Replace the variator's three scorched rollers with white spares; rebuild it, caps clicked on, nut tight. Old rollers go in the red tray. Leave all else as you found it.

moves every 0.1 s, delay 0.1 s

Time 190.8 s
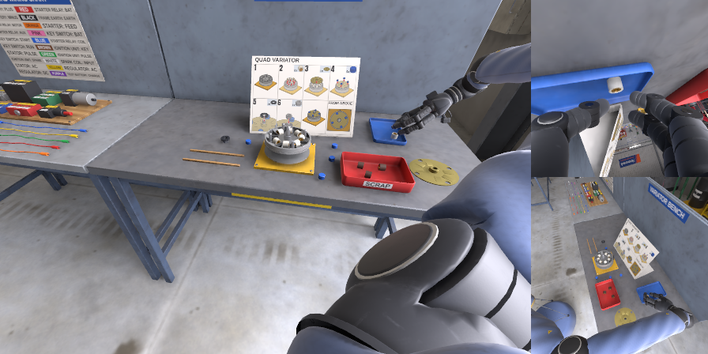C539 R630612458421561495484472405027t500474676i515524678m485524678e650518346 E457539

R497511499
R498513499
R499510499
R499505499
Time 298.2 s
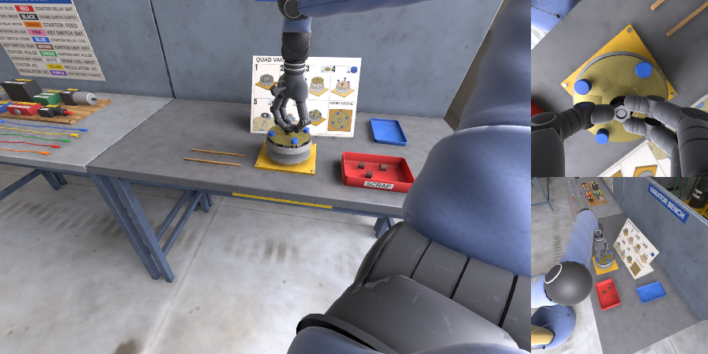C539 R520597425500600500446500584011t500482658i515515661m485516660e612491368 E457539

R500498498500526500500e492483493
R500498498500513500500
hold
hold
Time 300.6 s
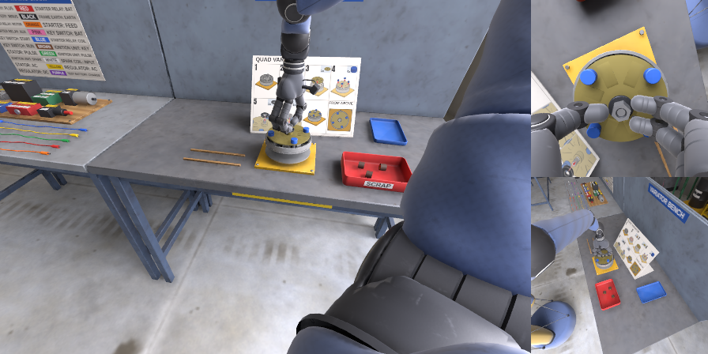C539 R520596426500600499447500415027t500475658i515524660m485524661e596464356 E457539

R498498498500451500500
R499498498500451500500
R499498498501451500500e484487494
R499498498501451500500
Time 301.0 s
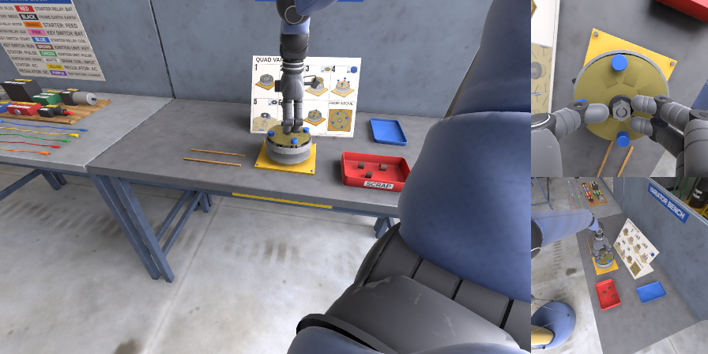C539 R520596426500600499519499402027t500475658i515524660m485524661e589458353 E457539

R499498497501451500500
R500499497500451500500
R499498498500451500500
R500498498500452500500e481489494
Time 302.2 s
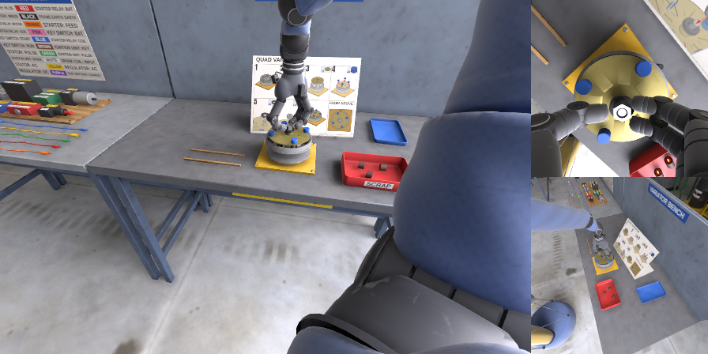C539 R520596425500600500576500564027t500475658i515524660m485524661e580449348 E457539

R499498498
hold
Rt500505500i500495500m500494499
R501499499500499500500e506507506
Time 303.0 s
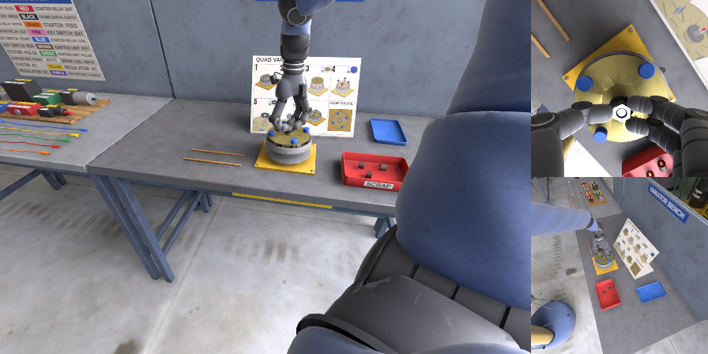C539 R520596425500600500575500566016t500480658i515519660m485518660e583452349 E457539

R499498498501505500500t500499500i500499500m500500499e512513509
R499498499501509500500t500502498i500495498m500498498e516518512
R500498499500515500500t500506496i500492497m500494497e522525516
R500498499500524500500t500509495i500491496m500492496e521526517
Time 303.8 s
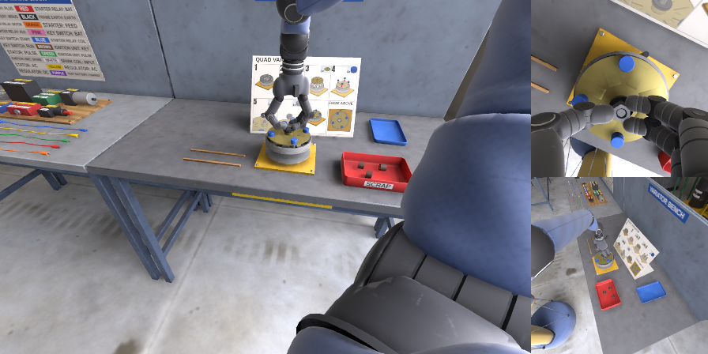C539 R519596425500600500599500517012t500482657i515517660m485516659e597465357 E457539

R499498500500548500500m500491496
R499498500500549500500
R500498500500549501500
R500498500500546501500
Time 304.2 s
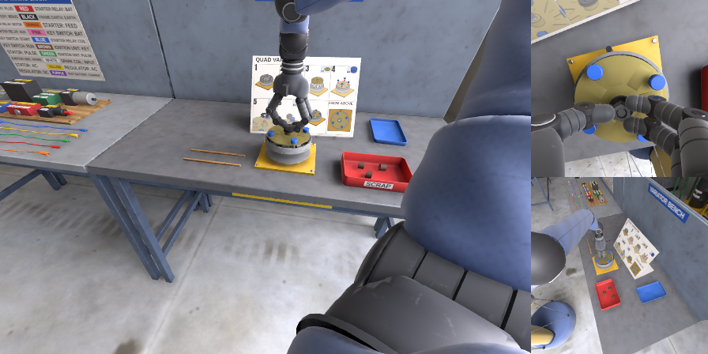C539 R519596426500600500579500438011t500482658i515517660m485516660e602473361 E457539

R500498499500544500500e505510506
R500498499500544500500e502507505
R500498500500546500500
R500498499500547500500
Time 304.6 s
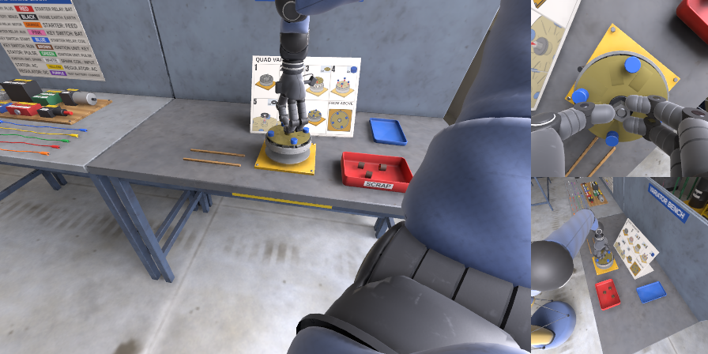C539 R520597426500600500530500405011t500482658i515517660m485516660e604475362 E457539

R500499499500548500500
R500498499500546500500
R500498499501530500500
R500498499501511500500
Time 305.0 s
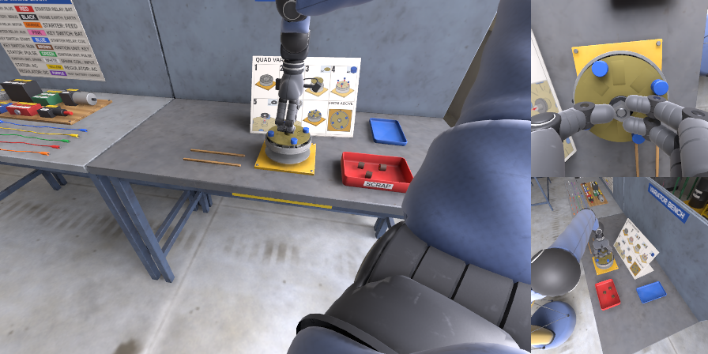C539 R520597426500600500460500408011t500482658i515517660m485515660e607480365 E457539

hold
hold
R500499499500505500500t500511495i500489495m500489495
R500499499500512500500t500516491i500484492m500485492
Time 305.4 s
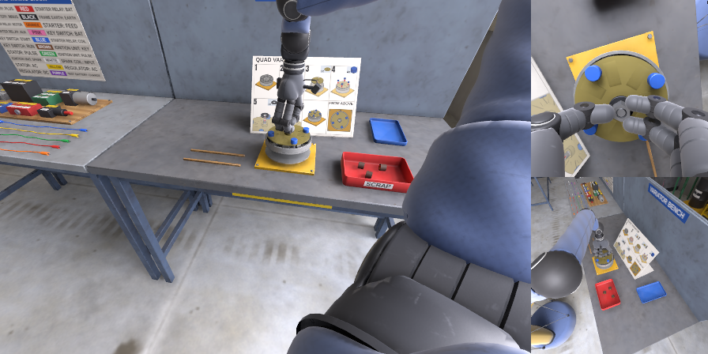C539 R520597426500600500450500414011t500482658i515517660m485515660e608482365 E457539

R500499499500521500500t500517490m500484491e497497499
R500499499500529500500i500483491e494491497
R500499499500533500500m500483491
R500499499500534500500t500517490
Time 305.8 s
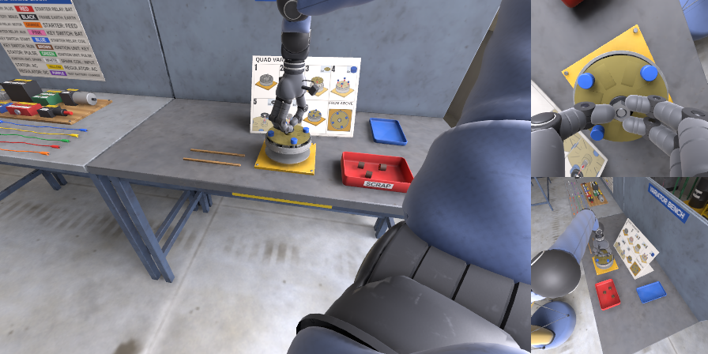C539 R520596426500600500427500432011t500483658i515516660m485515660e607480364 E457539

R501499498500534500500
R500499498500534500500e498499500
R500499498500533499500e493490496
R500499498500534499500
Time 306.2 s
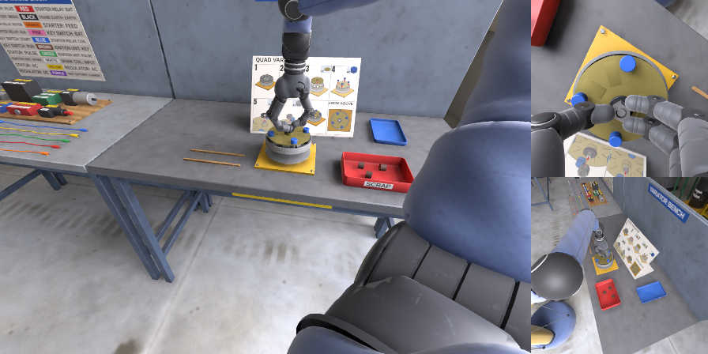C539 R520597426499600500403499478011t500483658i515516661m485515660e608481364 E457539

R500499498500534500500t500516491i500484491m500484491
R500499498500533500500t500513493i500487493m500487492
R500499498500531500500t500515492i500486492m500485491
R500499498500528500500t500517490i500485491m500483490e497496500
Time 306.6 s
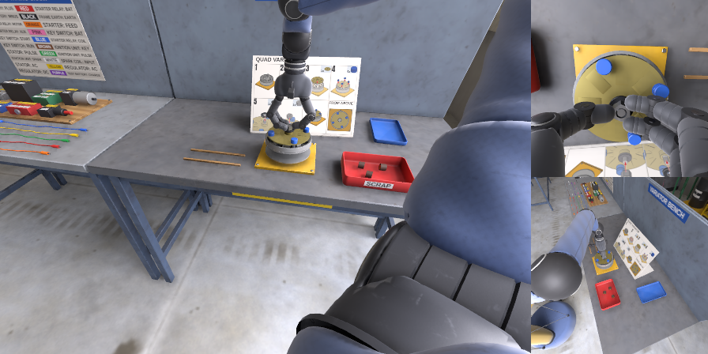C539 R520596426500600500404500528011t500482658i515516661m485516661e608482364 E457539

R500499498500524500500i500484491e492487496
R500499499500521499500
R500499499500518500500i500485491
R500499499500514500500m500481489
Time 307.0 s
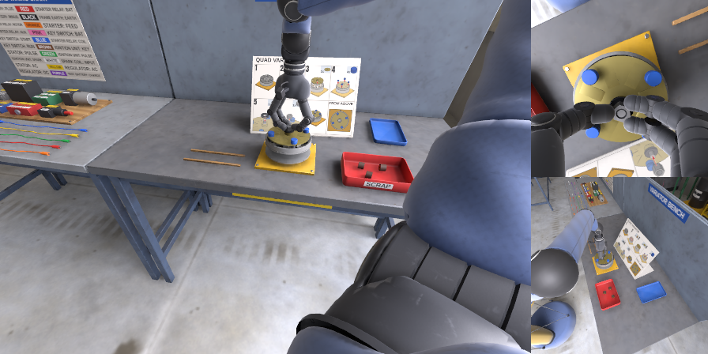C539 R520597425500600500420500561011t500482658i515515661m485517661e607479364 E457539

R501499500500509500500
hold
R501499500
hold
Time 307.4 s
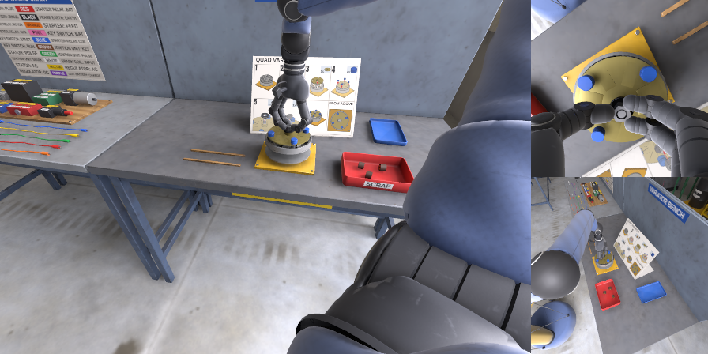C539 R520597425500600501429500570011t500482658i515514661m485518661e608480364 E457539

Rt500514493i500490494m500484492
Rt500505498i500496498m500494498
Rt500499500i500501500m500501500
Rt500498500i500502500m500502500
Rt500497500i500503500m500504500
Rt500496500i500504500m500505500
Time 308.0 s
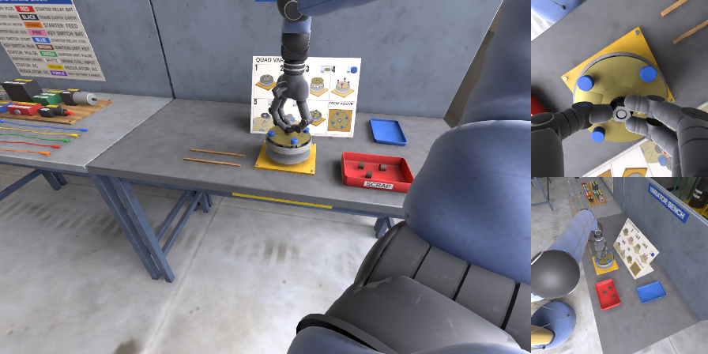C539 R520597425500600500429500571015t500480658i515516661m485519661e608480364 E457539

Rt500488501i500516499m500511499
Rt500482503i500521501m500515501
Rt500487501i500520500
Rt500494500i500509501m500507501
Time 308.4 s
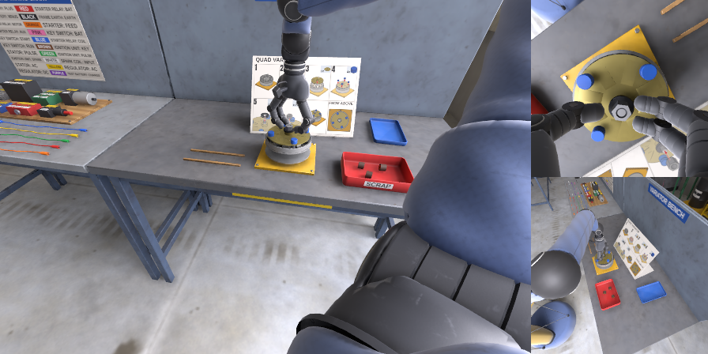C540 R521597425500600500429500571043t500466660i515531661m485531661e608480364 E457539

Ri500502501
hold
R500497498i500498500
R500489498
R500479499
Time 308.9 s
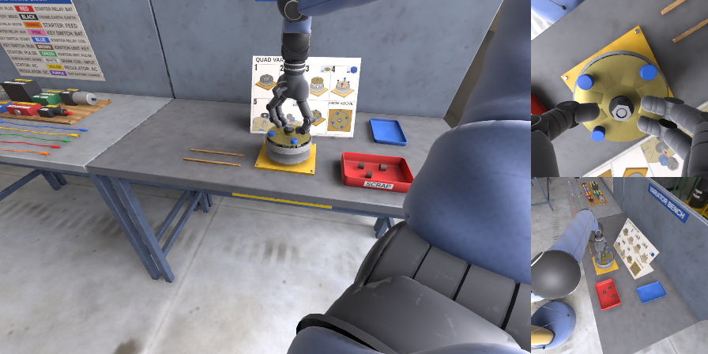C539 R521596425500600500429500571050t500463660i515536662m485535662e608480364 E457539

R499472499
R499469498e490478486
R500468498e485469481
R500467498e489475484
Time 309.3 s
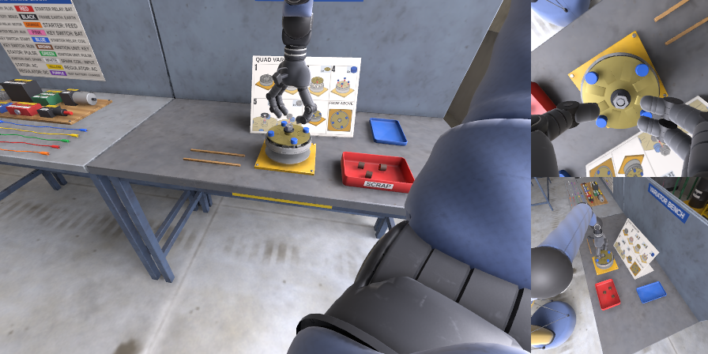C540 R520586425500600500429500571050t500463660i515536661m485535662e606473359 E457539

R500467498e493484489
R500469499e494489491
R500473499e494490493
R500478498e495492494
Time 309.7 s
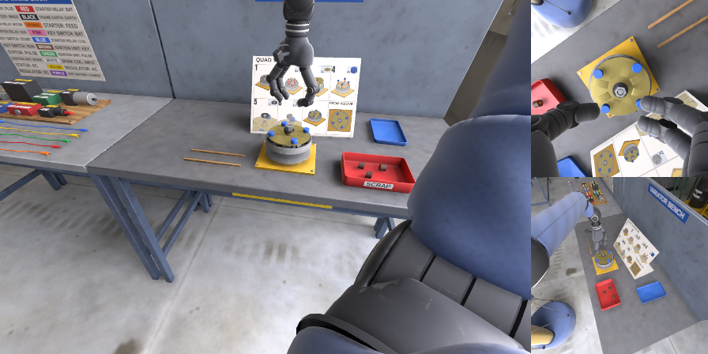C539 R520572425500600500429500571050t500463660i515536661m485535662e603464352 E457539

R500486498
hold
hold
hold
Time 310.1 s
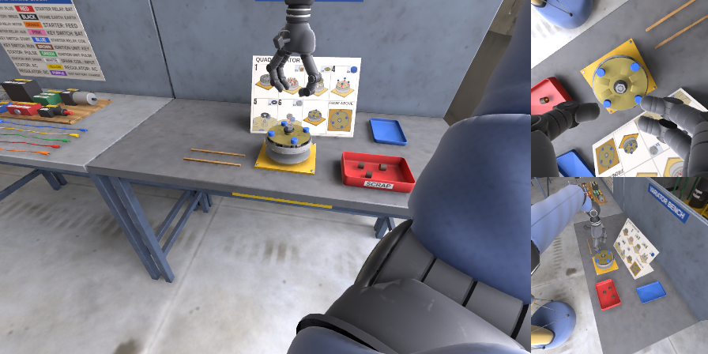C539 R521566425500600500429500571050t500463660i515536661m485535662e601461349 E457539

hold
hold
hold
hold
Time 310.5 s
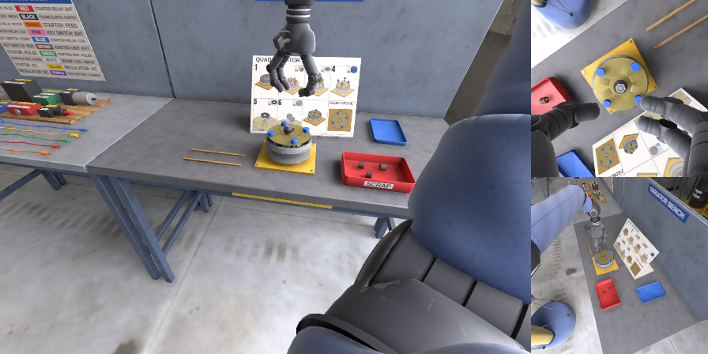C539 R521566425500600500429500571050t500463660i515536661m485535662e601461349 E457539

hold
hold
hold
hold
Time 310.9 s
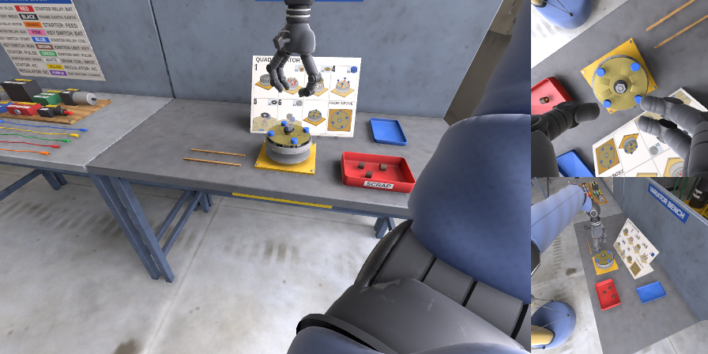C539 R521566425500600500429500571050t500463660i515536661m485535662e601461349 E457539

done
